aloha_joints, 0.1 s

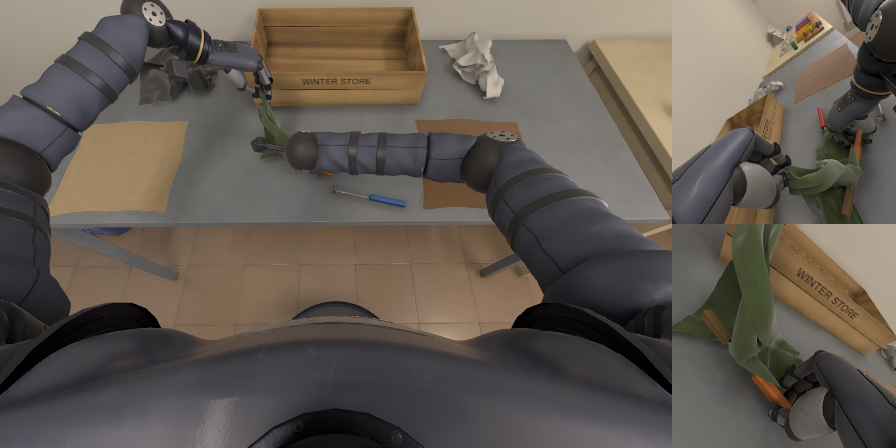R joints 63 7 -93 86 27 -86 97, 532 51 17, 0 0 -100, 98 -20 0, 9, tips 20 37 124, 22 62 126, 4 60 126, -12 56 121, -27 54 109. L joints 66 43 -62 77 104 -62 -49, 617 172 165, 6 -16 -98, -33 93 -17, 0, tips 15 -54 118, 23 -57 125, 4 -48 122, -12 -50 122, -28 -52 110. Torso joints 708. Base. Head 0 66. Camera 110 0 596, 41 0 -91, 0 -100 0
[1.150, 0.747, -1.086, 1.339, 1.817, -1.086, -0.853, 0.00, 0.015, -0.054, 0.118, 0.023, -0.057, 0.125, 0.004, -0.048, 0.122, -0.012, -0.050, 0.122, -0.028, -0.052, 0.110, 1.105, 0.118, -1.620, 1.505, 0.463, -1.505, 1.698, 0.09, 0.020, 0.037, 0.124, 0.022, 0.062, 0.126, 0.004, 0.060, 0.126, -0.012, 0.056, 0.121, -0.027, 0.054, 0.109, 0.708, 0.000, 0.000, 0.000, 0.001, 1.150]

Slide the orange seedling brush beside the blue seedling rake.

[1.152, 0.779, -1.090, 1.418, 1.793, -1.074, -0.785, 0.00, 0.020, -0.076, 0.103, 0.020, -0.034, 0.115, 0.005, -0.045, 0.120, -0.012, -0.050, 0.122, -0.028, -0.051, 0.110, 1.108, 0.141, -1.626, 1.533, 0.461, -1.486, 1.677, 0.00, 0.020, 0.069, 0.108, 0.020, 0.039, 0.117, 0.005, 0.048, 0.121, -0.012, 0.055, 0.120, -0.027, 0.054, 0.109, 0.708, 0.000, 0.000, 0.000, 0.000, 1.150]
